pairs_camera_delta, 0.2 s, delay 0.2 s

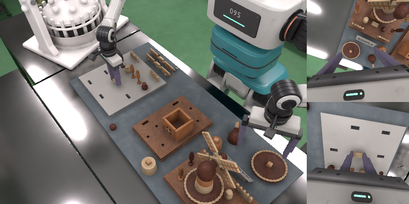R -175 -103 1336, 6 64 76, -59 -60 55, 37. L 348 147 916, 6 64 76, -93 -24 28, 128. Base. Camera 997, -6 -64 -77

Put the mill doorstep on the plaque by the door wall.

R: position x=+21 y=-12 z=-51 rotation rx=-0.7 ry=-6.9 rz=-8.1 grip=-3 | L: position x=+0 y=+0 z=+0 | base forward=+0 left=+0 turn_left=+0.0
